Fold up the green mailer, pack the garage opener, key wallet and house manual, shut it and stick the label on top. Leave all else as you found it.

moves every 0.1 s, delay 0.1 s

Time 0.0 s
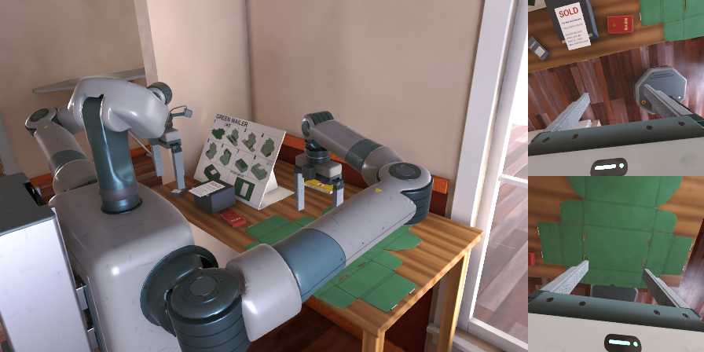C523 R533645508500600500563500422128e563588429 L422630547500600500563500422128e340582544

R500499499 L500499499
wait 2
R500500498e500500501 L499499498e500500501
Re500499501 Le500500502
hold
Re500497501 Le501500503
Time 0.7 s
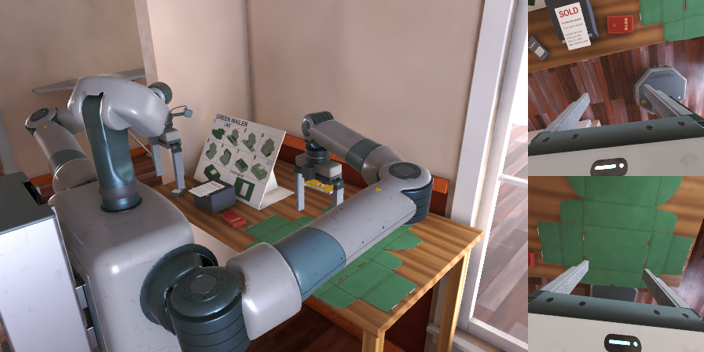C523 R533645508500600500563500422128e563588429 L422630547500600500563500422128e340582545

Re500495501 L500500499e501499503
Re500493501 Le501499504
Re500494501 Le501500504
Re500494501 Le501501504
Re500494501 Le500503504
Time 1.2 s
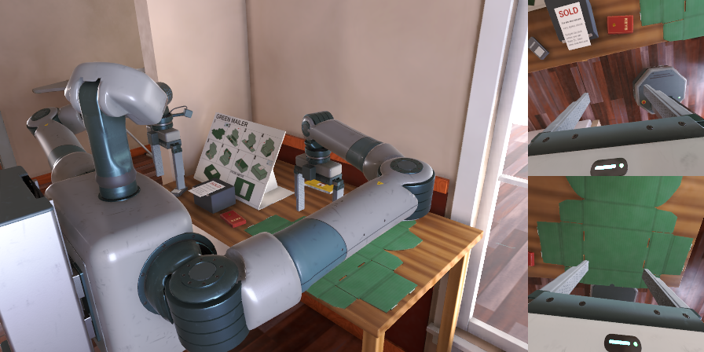C523 R533645508500600500563500422128e564585429 L422630547500600500563500422128e340582546

R500500499e500493501 Le501504504
Re500492501 Le502506503
Re500491501 L499500498e502508503
Re500491501 L499500498e503510502
Re500490501 Le504510501
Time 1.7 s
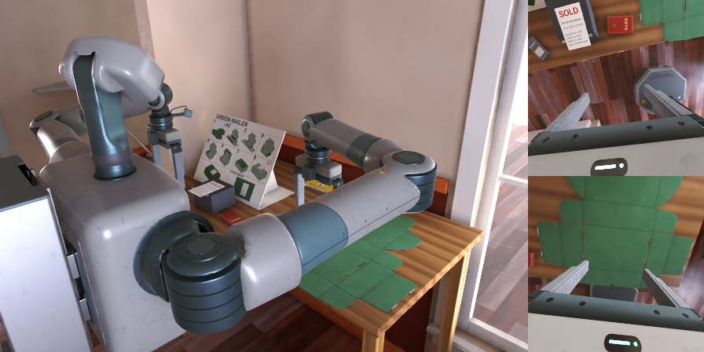C523 R533646508500600500563500422128e564581429 L422631547500600499563500422128e341586547

Re500490501 Le504509500
Re499490501 Le503506498
Re499491501 Le502504497
Re499491501 Le501501496
Re498491501 Le500499495
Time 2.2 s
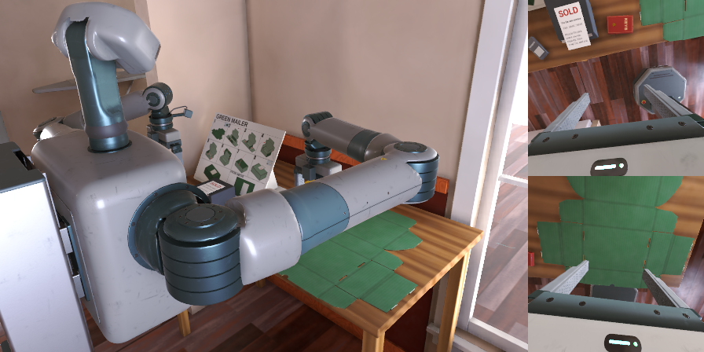C523 R533646508500600500563500422128e564576429 L422631547500600499563499422128e342590547

Re498490501 Le500497495
Re498490501 Le500496495
Re498492501 Le500495495
Re498492501 Le499494494
Re497491501 Le499493494
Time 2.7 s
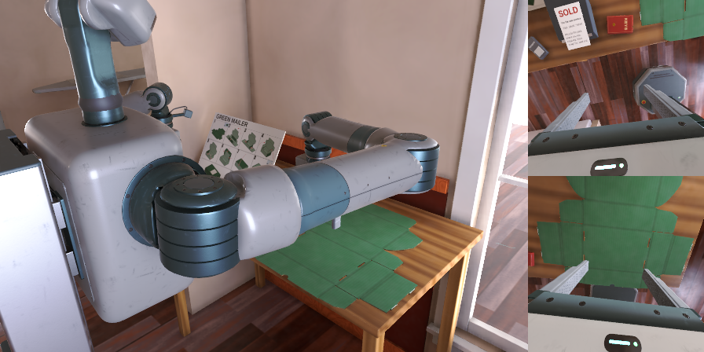C523 R533646508500600500563500422128e564572429 L422631547500600499563500422128e341588544

Re497491501 Le499492493
Re497491501 Le499491493
Re496490501 Le499491493
Re496490501 Le499490493
Re496490501 L500498499e499490493
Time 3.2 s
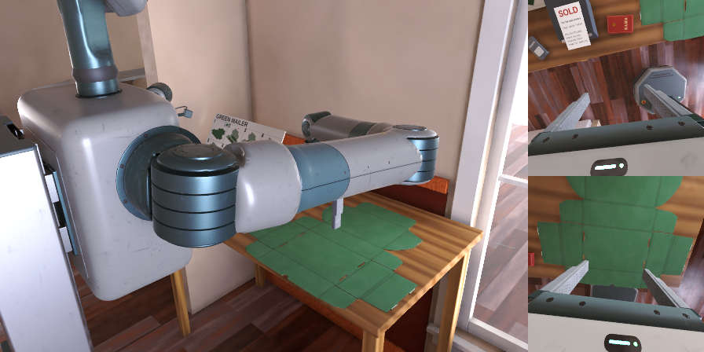C523 R533646508500600500563500422128e563567429 L422631547500600499563500422128e340585541

R500498499e496490501 L500498499e499490493
Re496492501 Le499491494
R500498498e497494501 Le499492495
Re497495501 Le500493497
Re497495501 Le500495498
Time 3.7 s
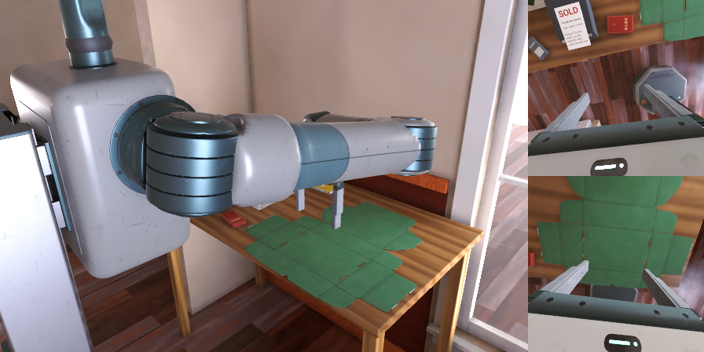C523 R533645508500600500563500422128e562563429 L422631547500600499563500422128e340581538

hold
R500498499e498497502 Le500497498
hold
hold
L499498498
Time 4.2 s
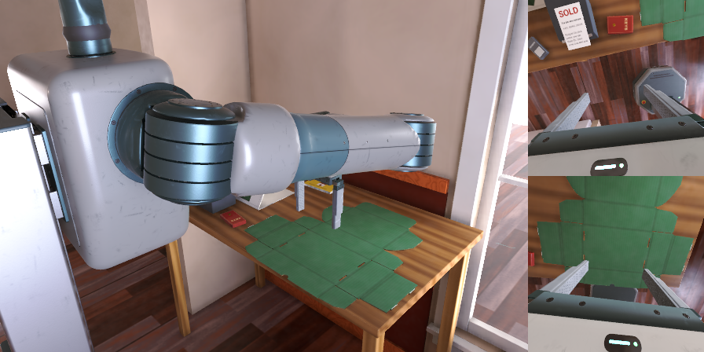C523 R533645508500600500563500422128e561562429 L422630547500600500563500422128e339579537

hold
hold
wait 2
B503505498
B508514496
B513524493
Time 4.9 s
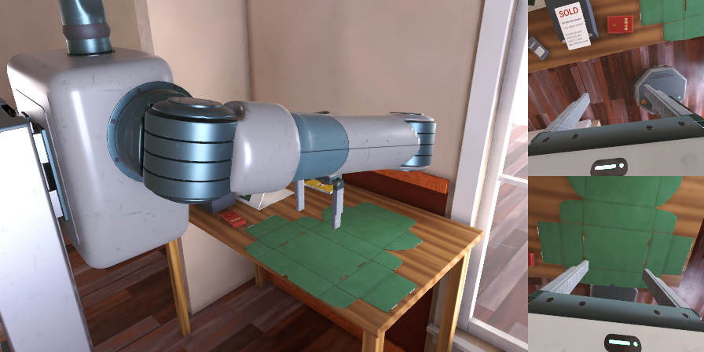C523 R533645508500600500563500422128e561562431 L422630548500600500563500422128e340579540

B517533491
B522540489
B526547487
B528552485
B530556484
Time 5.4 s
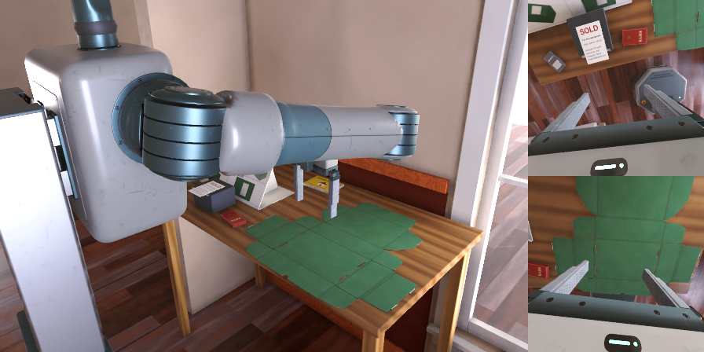C523 R533645528500600500560500420128e557562450 L424630571500600500560500420128e341579569

B532558483
B533559483
B533558483
B531556484
B529553485
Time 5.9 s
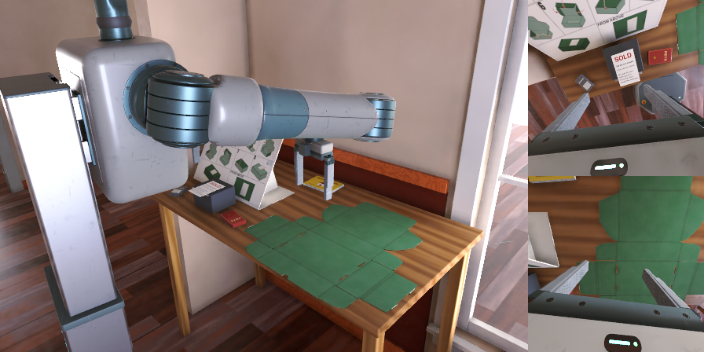C523 R535645556500600500554500416128e555562477 L429630607500600499554500416128e347579610

B526549486
B523543488
B519535490
B515527492
B510518494
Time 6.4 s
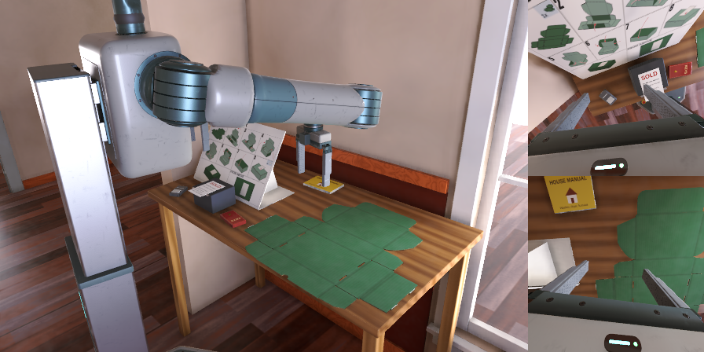C523 R537645577500600499550500414128e554562495 L434631633500600499551499414128e351579637

B505509497
hold
hold
hold
hold
